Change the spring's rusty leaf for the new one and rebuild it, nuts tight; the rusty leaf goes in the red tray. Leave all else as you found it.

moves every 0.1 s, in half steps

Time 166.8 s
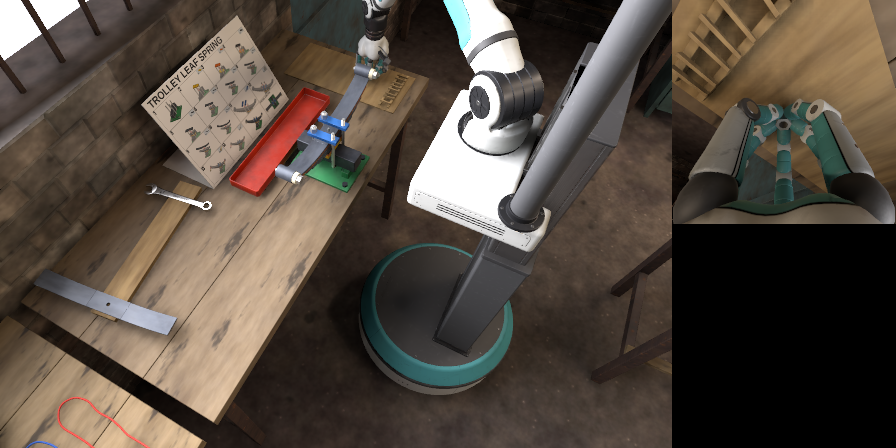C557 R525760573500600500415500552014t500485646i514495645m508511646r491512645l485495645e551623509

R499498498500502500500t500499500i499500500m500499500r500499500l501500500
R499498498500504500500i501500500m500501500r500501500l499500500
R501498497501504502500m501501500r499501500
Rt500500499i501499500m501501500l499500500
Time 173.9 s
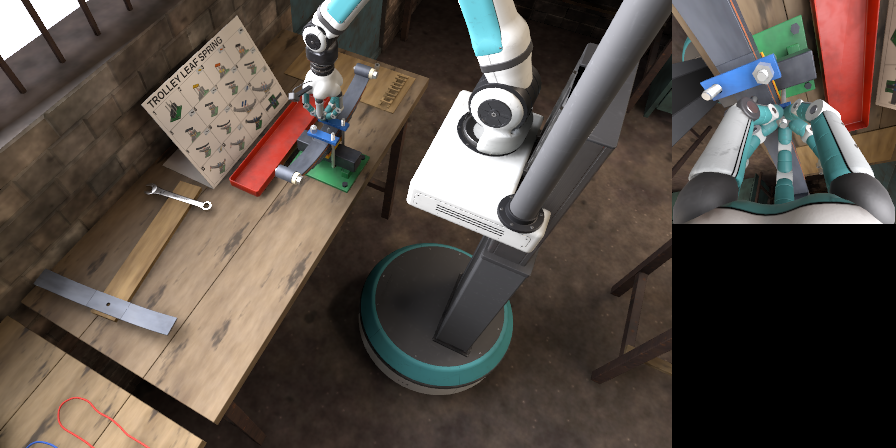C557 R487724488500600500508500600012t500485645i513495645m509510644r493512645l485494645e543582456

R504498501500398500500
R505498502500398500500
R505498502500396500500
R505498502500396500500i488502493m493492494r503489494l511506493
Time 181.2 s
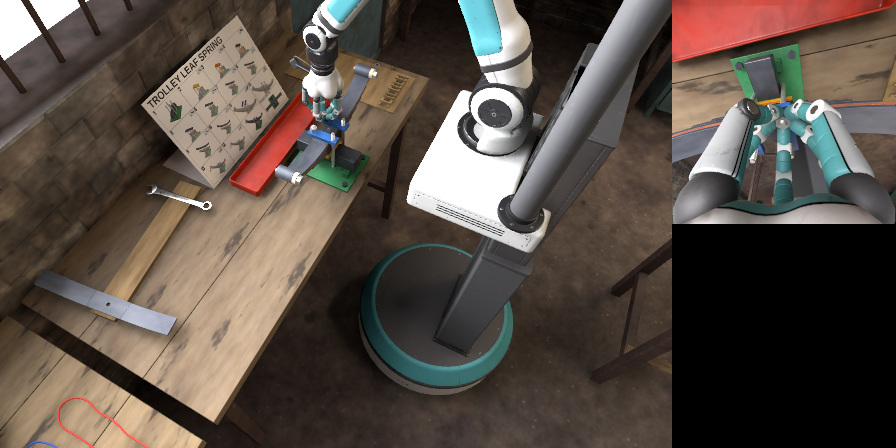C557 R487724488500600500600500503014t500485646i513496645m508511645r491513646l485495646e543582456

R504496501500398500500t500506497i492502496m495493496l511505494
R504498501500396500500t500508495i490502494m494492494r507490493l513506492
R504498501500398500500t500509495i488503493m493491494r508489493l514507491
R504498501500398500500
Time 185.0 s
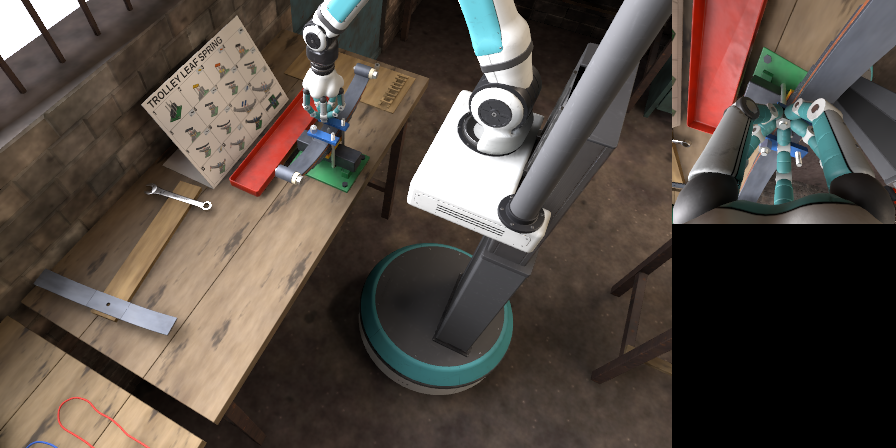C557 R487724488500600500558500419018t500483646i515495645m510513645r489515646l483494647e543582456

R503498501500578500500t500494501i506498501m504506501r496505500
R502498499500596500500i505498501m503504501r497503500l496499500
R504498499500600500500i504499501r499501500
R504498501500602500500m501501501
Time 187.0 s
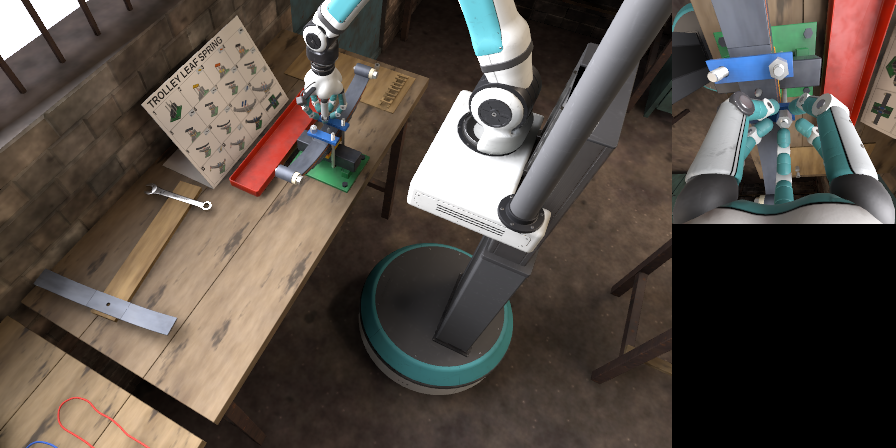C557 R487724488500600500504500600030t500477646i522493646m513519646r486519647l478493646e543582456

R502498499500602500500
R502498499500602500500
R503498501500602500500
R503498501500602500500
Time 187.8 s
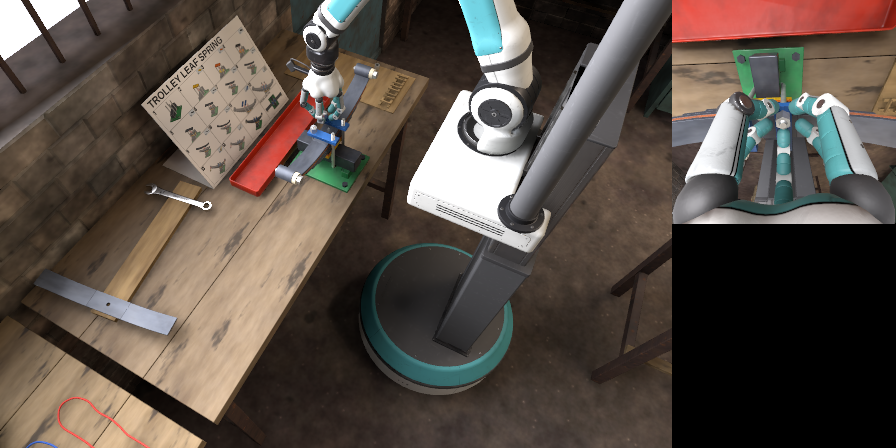C557 R487724488500600500600500502030t500477646i522493646m513519646r486519647l478493646e543582456

R504498501500532500500
R503498501500508500500
hold
hold
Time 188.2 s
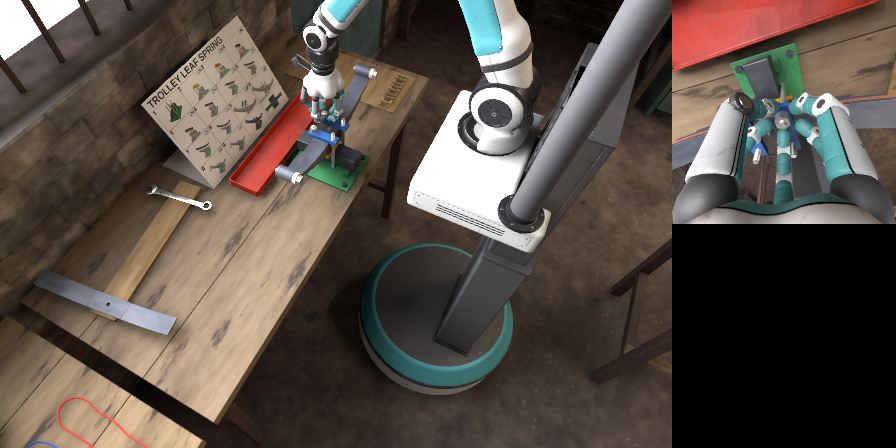C557 R487724488500600500599500488030t500477646i522493646m513519646r486519647l478493646e543582456

R502498499500498500500t500503500i498500500m499498500r503497499l503501500
Rt500505500i496501500m497496500r504495499l504501500
R503498501500496500500l505501500
Rt500505500i496501500m497496500r503496500l505502500
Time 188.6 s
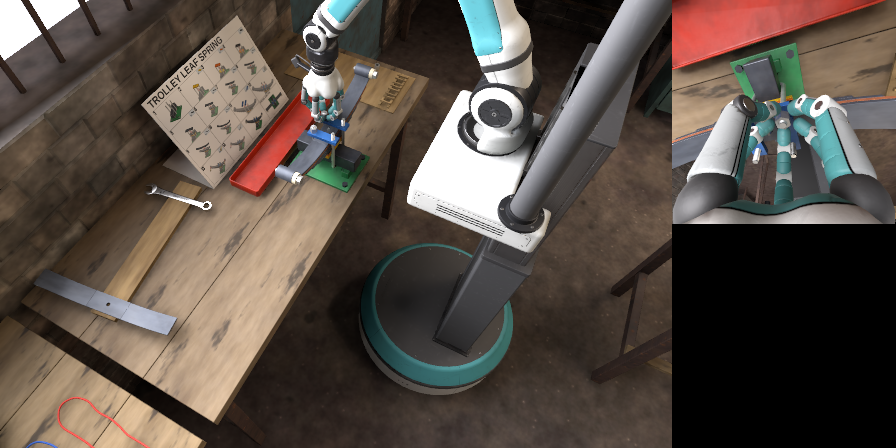C557 R487724488500600500599500490022t500481646i519494646m512516647r489515646l481494647e543582456

R503498501500496500500t500504500i496501500m497496500r502497500l505502500
Ri496501500
R502498499500498500500t500502499i497501498m498497498r502497498l504501498
R504500501500490500500t500505497i494502496m496495496r505493495l508502495
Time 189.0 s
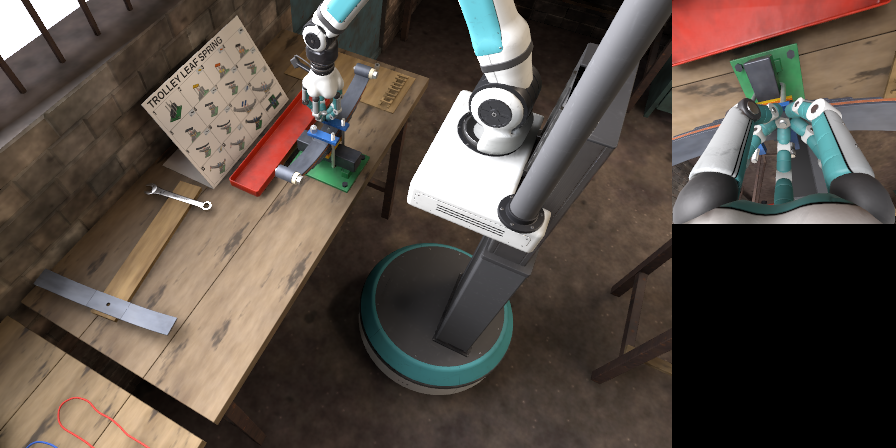C557 R487723488500600500600500492016t500484647i515495646m509513647r490513647l484495647e543582456

R503500501500454500500t500506496i492503495m495493494r506491494l510503494
R503498501500416500500t500507496m495493495l510504494
R503496501500400500500t500507496i491503495m495492495r507491494l510505494
R504496501501396502500t500508495i490503494m494491494r508491493l512506492
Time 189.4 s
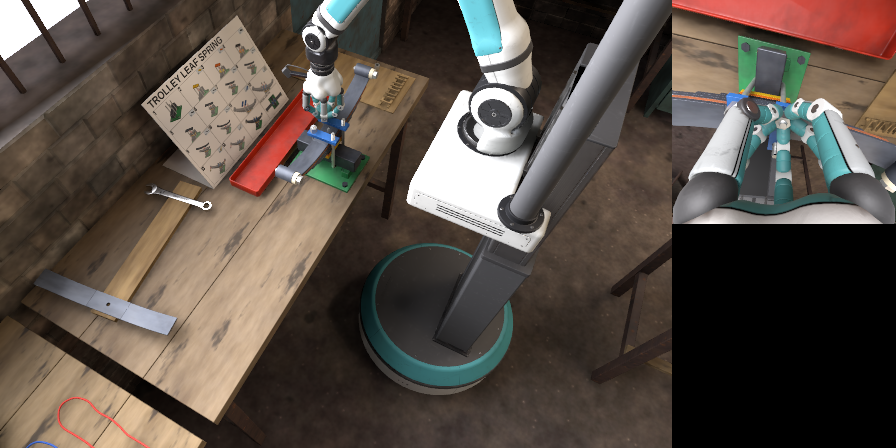C557 R487724488501600500590499543014t500485646i514495645m509512645r491512646l486494646e543582456

R504496501500396500500r509490492
R504496501500398500500
R504496501500396500500i490504494r508491493
R504496501500396500500m493491493
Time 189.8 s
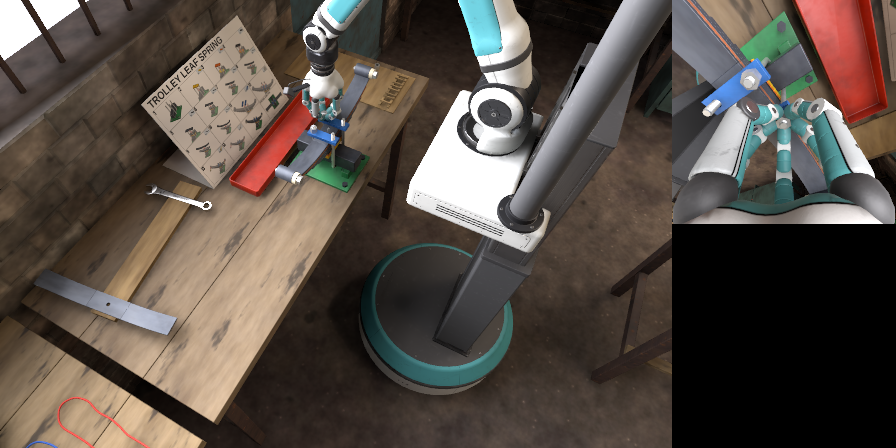C557 R487724488500600501532499595013t500485645i514495645m509512645r492512645l486495645e543582456

R504496501500396500500
R504496501500396500500
R504496501500398500500
R504496501500398500500
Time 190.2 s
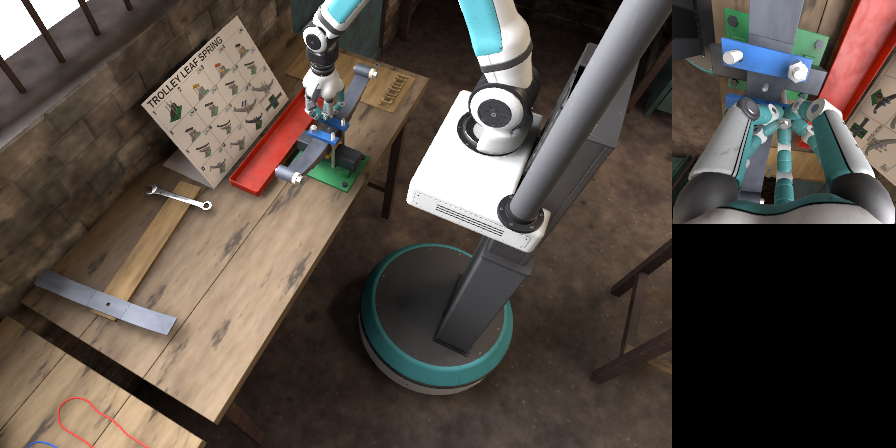C557 R487724488499600501456499590013t500485645i514495645m509512645r492512645l487495645e544582456

R505496502499396498500
R505496502499396498500
R504496501500396500500
R504496501500396500500
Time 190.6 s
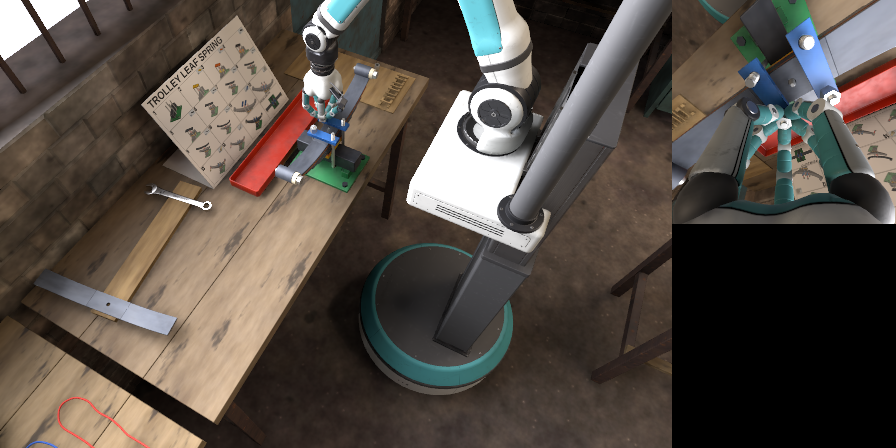C557 R487724488500600500405500531014t500485645i514495645m509512645r492512645l487496645e543582456

R505496502500398500500
R505496502500398500500
R505496502500396500500i489504494m492490493r507489493l510504494
R505496502500396500500
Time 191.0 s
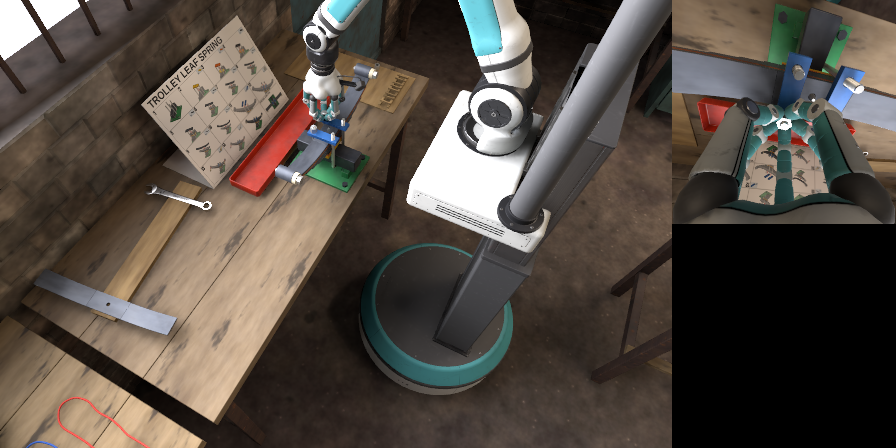C557 R487724488500600500411500455014t500486645i514496645m509513645r492512645l487496645e544582456

R505496502500396500500
R505496502500396500500
R503496503500396500500
R503496503502398499500i490503494r509489492l511504493
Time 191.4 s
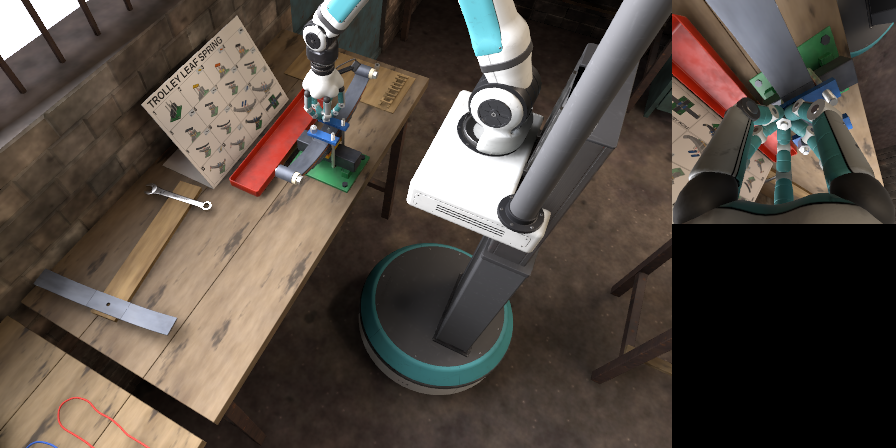C557 R487724488500600499470499405014t500486645i514496645m509513645r491512645l486496645e543582456

R505496502503398501500
R504496501501396502500
R503496503500402500500
R503496503500414500500
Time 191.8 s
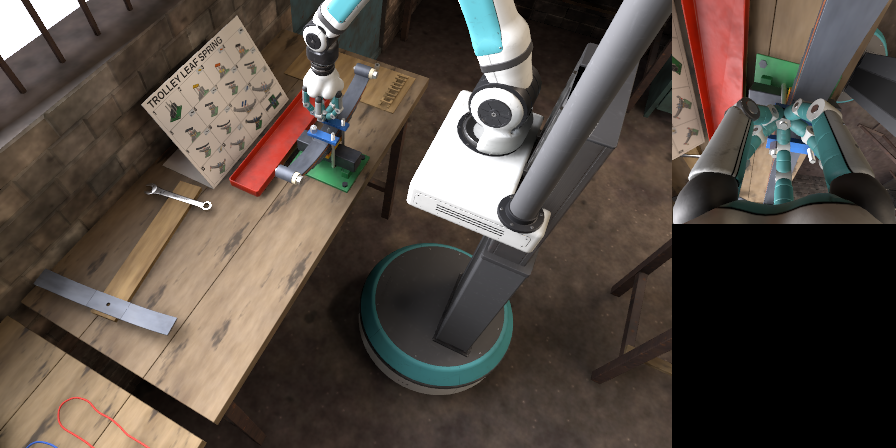C557 R487724488500600500544500410014t500486645i514496645m508512645r491512645l486495645e543582456

R503496503500440500500
R503496503500474500500
Rr510490492l511505493
hold
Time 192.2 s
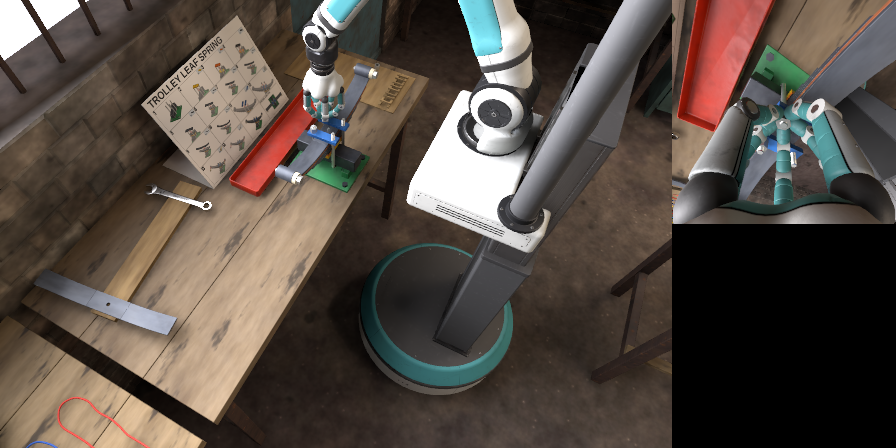C557 R487724488500600500567500426014t500486645i514496645m508512645r491512645l486495645e543582456

Rt500507497i491504495m493490494
Rt500503498i496502497m497495497r505495496l505502497
Rt500500499i499500500m499500500r500499500l500499500
R504496501500504500500t500499500i501500500m500501500r499500500
R503496501500506500500i501500500m501501500r499500500l499500500
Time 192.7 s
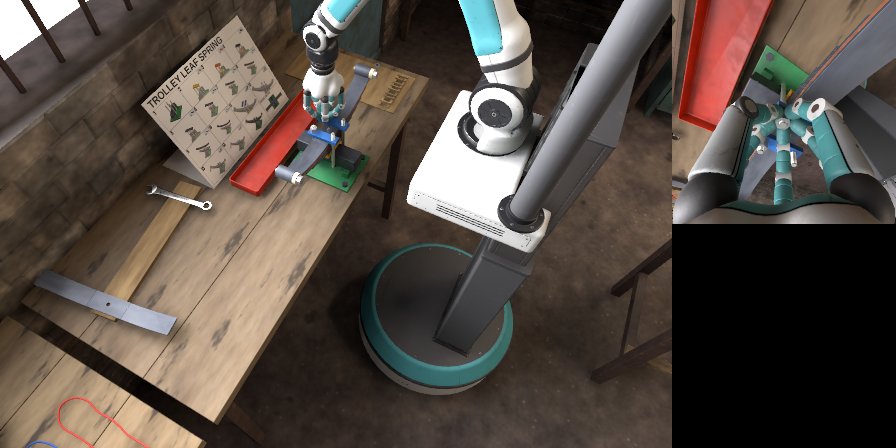C557 R487723488500600500566500425017t500484645i515495645m509514646r490513646l484494646e544582456

R503498501t500499500r500501500
R503498501501504502500i501500499m501501499r500501499l499500499
R503498501501530502500t500496499i503499499m502503499r498503499l497499499
R503498501500570500500t500497500i503499500r498503499
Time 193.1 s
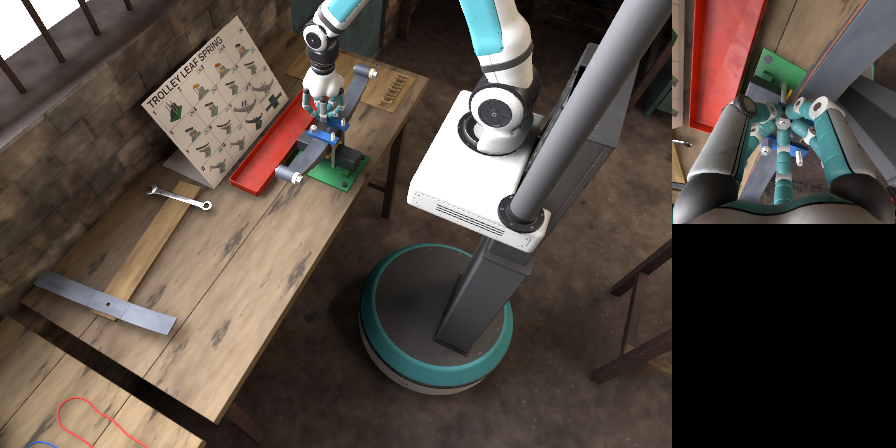C557 R487723488500600500552500414021t500482645i517495644m510515645r489515645l483494645e544582456

R503498501500596500500m502502501r498503500l497499500
R503498501500602500500t500498501i503499501m502502501l497499501
R504498499500602500500t500497501i503499501m502502501r499502501l497499501
R504500499500602500500t500497501i503499502m501502501
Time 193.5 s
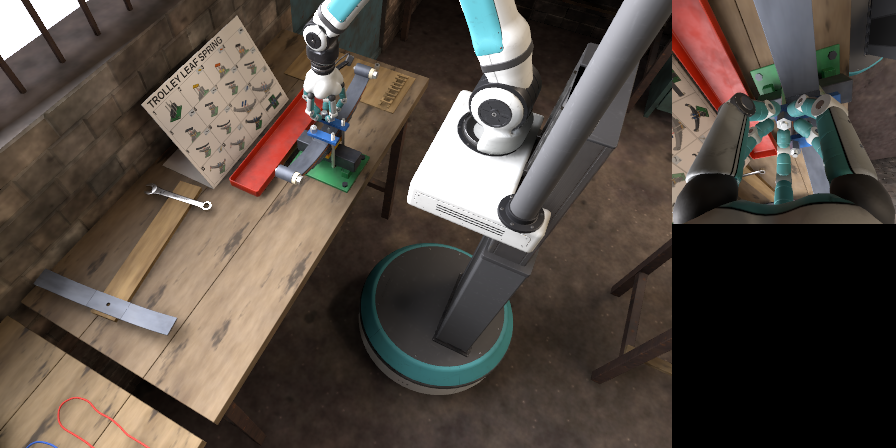C557 R487723488500600500477500403027t500479646i520494645m513518646r487517646l479493646e544582456

R503500501500602500500t500498501m501501501
R503498501498602501500t500499501i502499501l499500501
R502498499498602501500
R502498499500602500500
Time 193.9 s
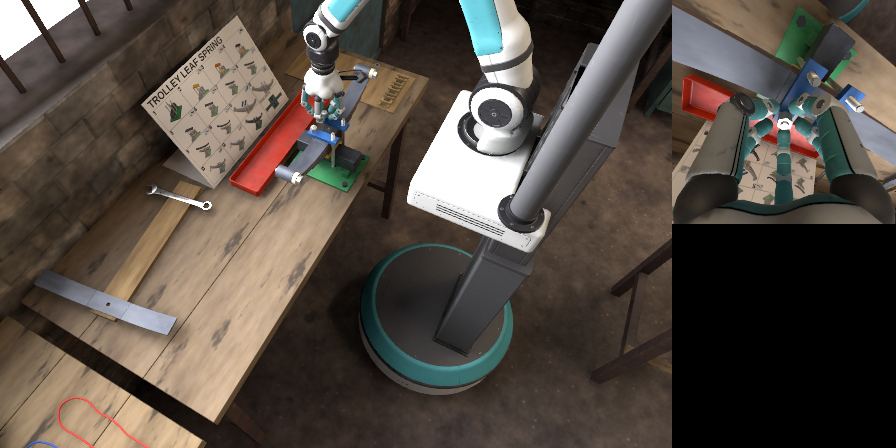C557 R487723488500600500415500447029t500477647i522493646m513519646r487518646l478493647e544582456

R503498501500602500500
R503498501500602500500
R503498501500602500500
R502498499500602500500
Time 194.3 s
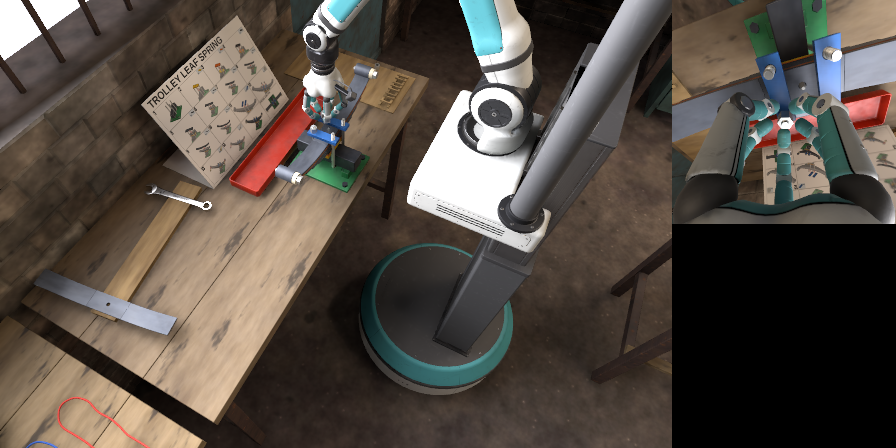C557 R487723488500600500402500522029t500477647i522493646m513519646r487518646l478493647e544582456

R502498499500602500500
R503498501500602500500
R503498501500602500500
R503498501501602502500
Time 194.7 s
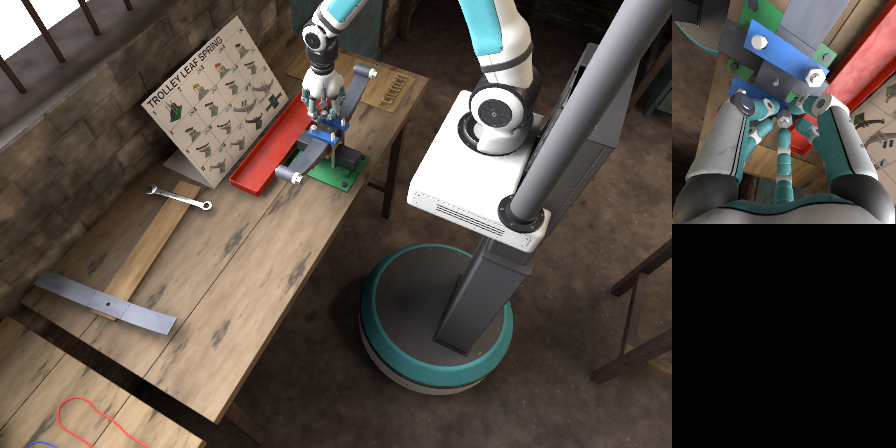C557 R487723488500600500446500584029t500477647i522493646m513519646r487518646l478493647e544582456

R503500501501602502500
R504500499498602501500
R504498499498602501500
R503498501500602500500
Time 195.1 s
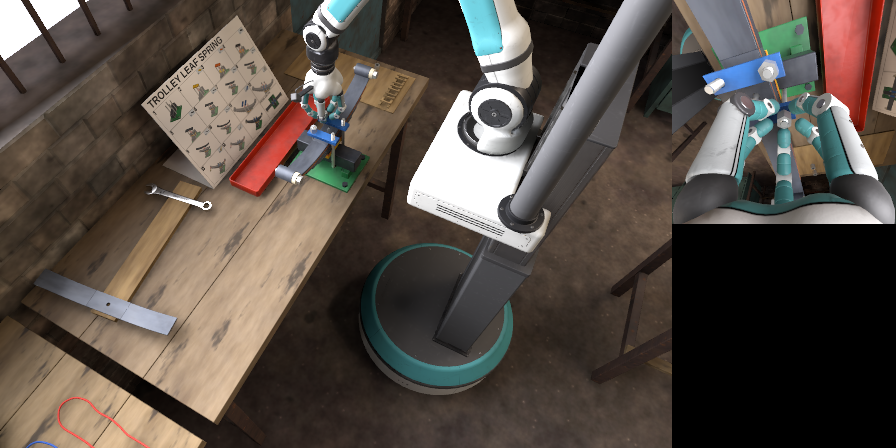C557 R487723488500600500521500598029t500477647i522493646m513519646r487518646l478493647e544582456

R503498501500602500500
R503498501500602500500
R503498501500602500500
R502498499500602500500
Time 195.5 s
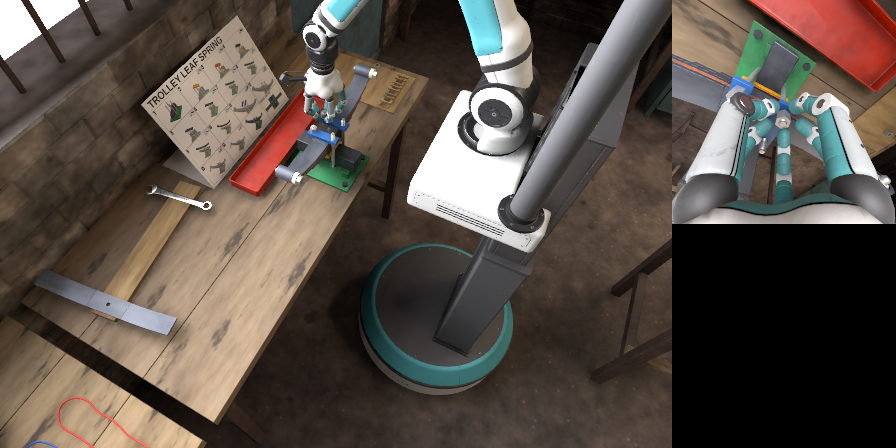C557 R487723488500600500584500554029t500477647i522493646m513519646r487518646l478493647e544582456

R502498499500600500500
R503498501500590500500
R503498501500572500500
R503498501500540500500
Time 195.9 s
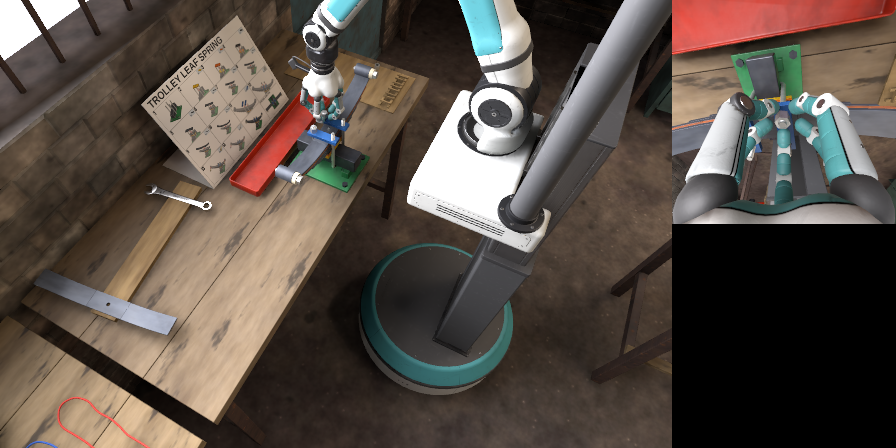C557 R487723488500600499600500497029t500477647i522493646m513519646r487518646l478493647e544582456

hold
hold
R502500499501498502500t500501500l501500500
R502500499501496502500t500504500i496501500m498497500r502498501l505501500
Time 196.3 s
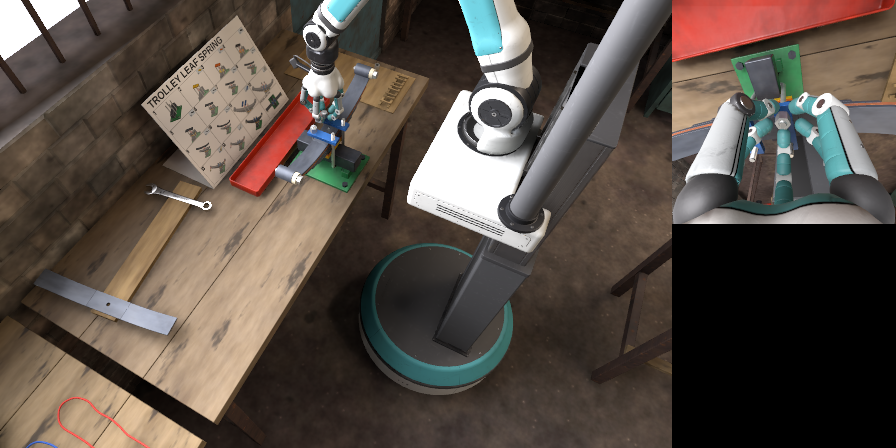C557 R487723488500600500600500496029t500478647i522493646m513518646r487518646l478493647e544582456

R504498499500496500500t500505500m497496500r502497501
R504498501500496500500t500505500i496502500r503497500l505502500
R503498501500496500500t500505500i495502500m497496500r503495500l505502500
Ri495502500m497496500r503496500
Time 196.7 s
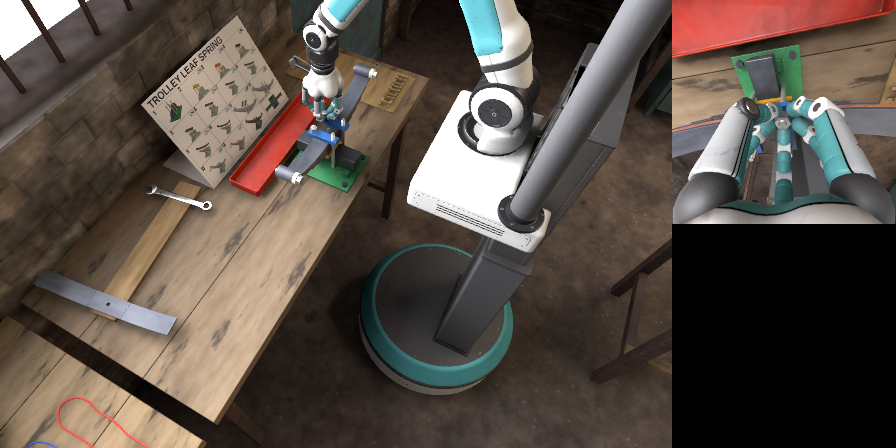C557 R487723488500600500600500498019t500483647i517495647m510514647r490514647l484495647e544582456

R503498501500498500500t500502499i497501499m498498499r502497499l504501498
R504498501500490500500t500505497i494502496m496495496r504495496l508502495
R504498501500454500500t500506496i494502495m496494495r505494495l509503494
R503498501500416500500t500507496i493502495m496494495r505494495l509503494
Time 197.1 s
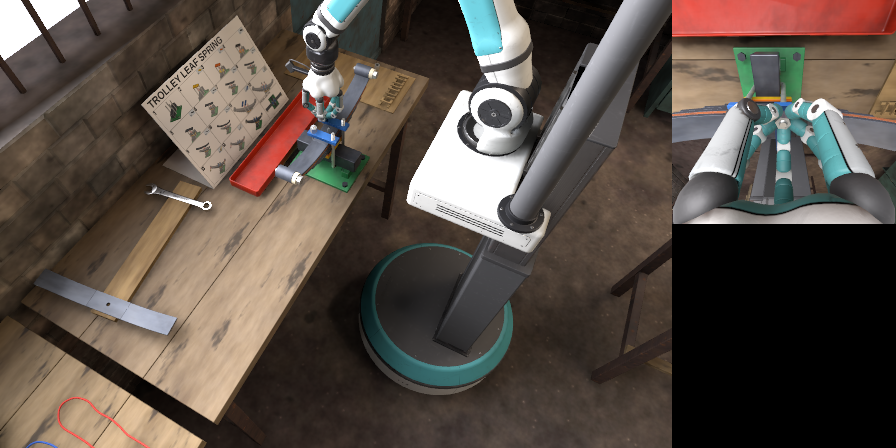C557 R487723488500600500597500523014t500484646i515496645m508512645r491512646l486495646e544582456

R503496501500400500500t500509495i490502494m495492495r506492494l511505493
R504496501500396500500t500510494i489503493m495491494r507491493l513505492
R504496501500396500500i489503494
R504496501500396500500r506492494l512505493
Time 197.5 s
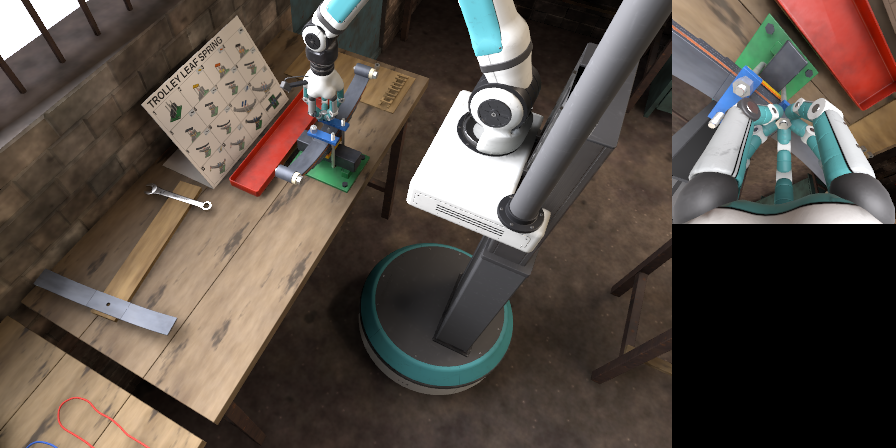C557 R487724488500600500552500585013t500485646i515496645m508512645r492511645l486495645e543582456

R504496501500396500500t500509495
R504496501500396500500
R504496501500398500500
R504496501500398500500
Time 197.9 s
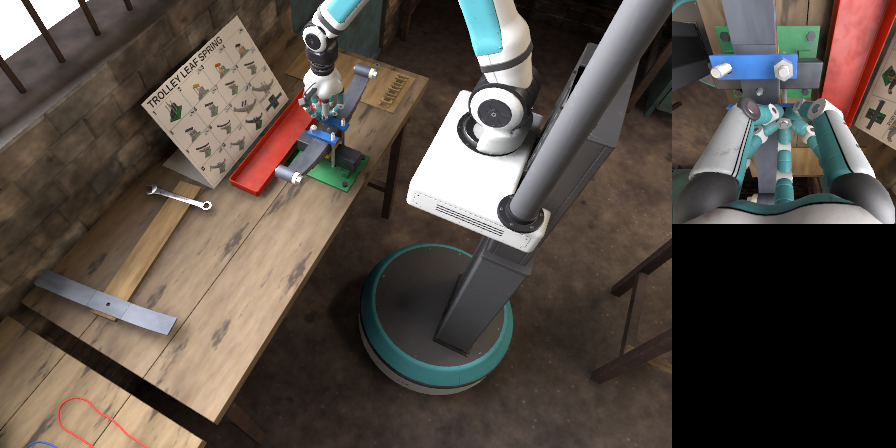C557 R487724488500600500477500597013t500485646i515496645m509512645r492512645l487496645e544582456

R505496502500396500500
R505496502500396500500i488502493m494490494l511504493
R504496501500396500500
R504496501500396500500
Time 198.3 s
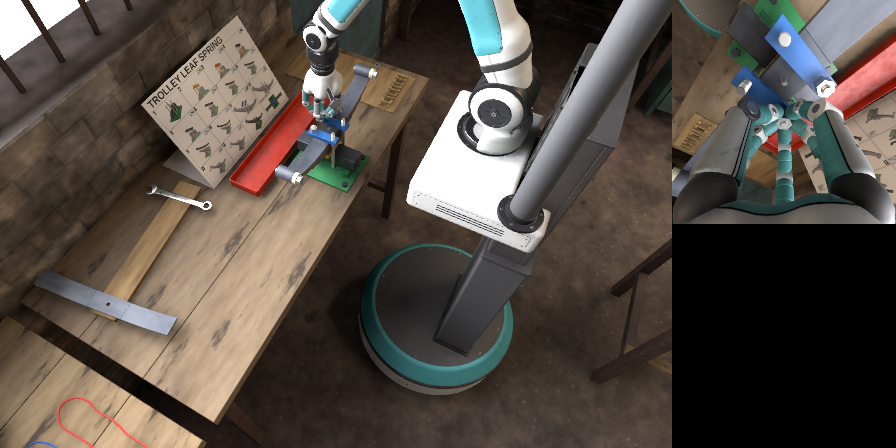C557 R487723488500600500414499551013t500485645i515496645m509512645r492512645l487496645e544582456

R505496502500398500500
R505496502500398500500
R504496501500396500500
R505496502500396500500
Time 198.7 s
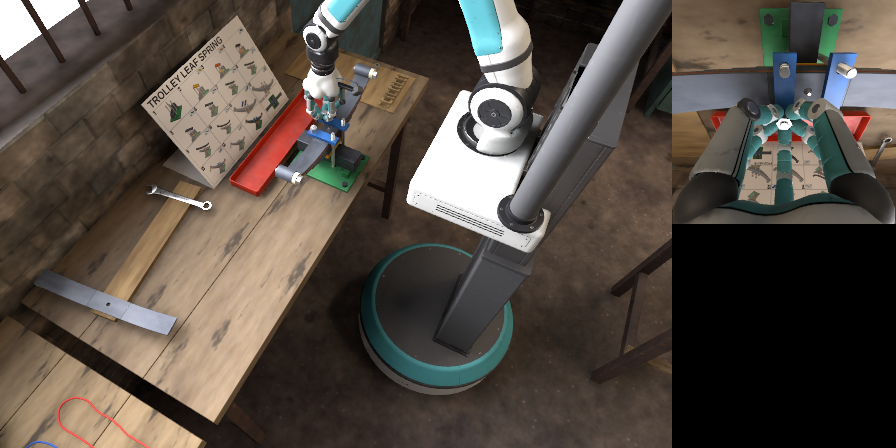C557 R487723488499600500403499475013t500485645i515496645m509512645r492512645l487496645e544582456

R505496502500396500500
R504496501502396499500
R505496502502398499500
R505496502500398500500
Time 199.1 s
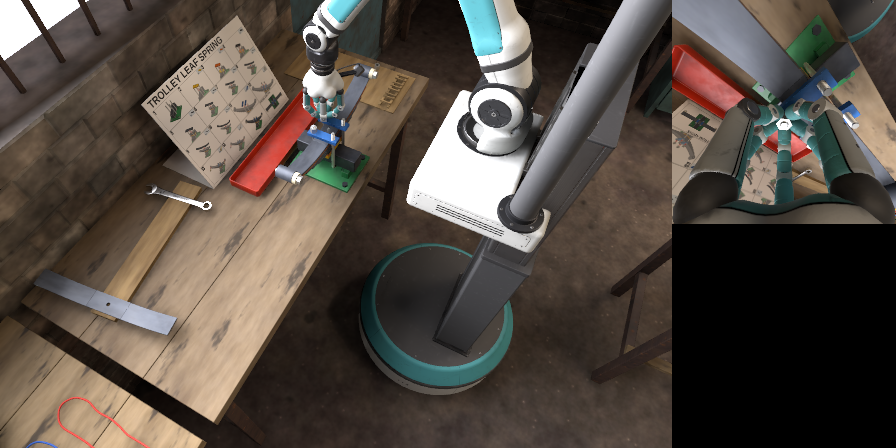C557 R487723488500600500449500414013t500486645i515496645m508513645r492512645l486496645e544582456

R505496502500396500500
R505496502500396500500m495489493r505490494l512503493
R504496501500396500500
R505496502500396500500
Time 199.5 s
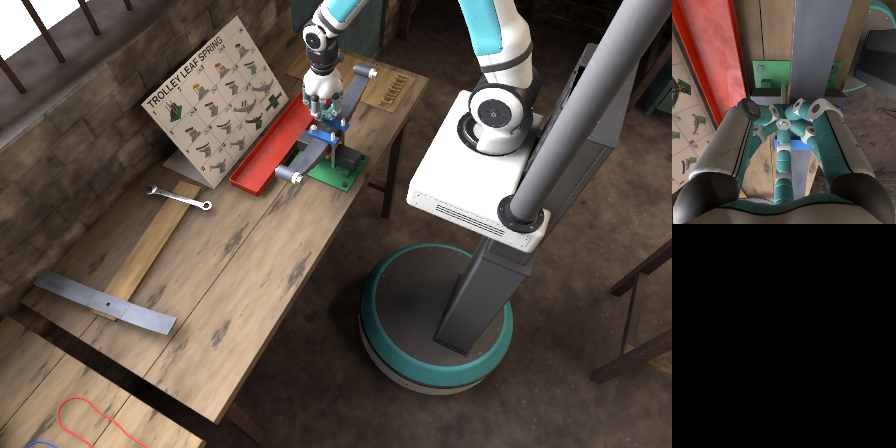C557 R487723488500600500526500403013t500485645i515496645m508512645r491512645l486496645e544582456

R503496503500404500500
R503496503500414500500
R503496503500440500500
R503496503501474502500t501509495m497489494r506491494l512504493
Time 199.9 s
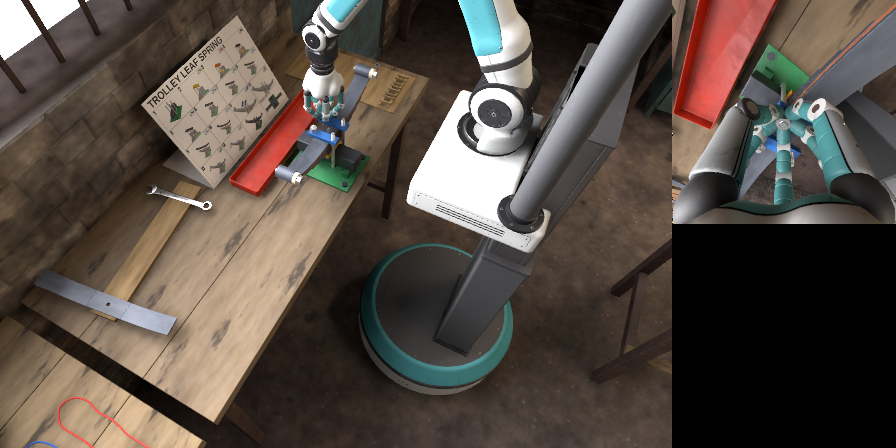C557 R487723488500600500572500430013t500485645i514496645m508512645r491512645l486496645e543582456

hold
R505496502500500500500
hold
R503498501500500500500
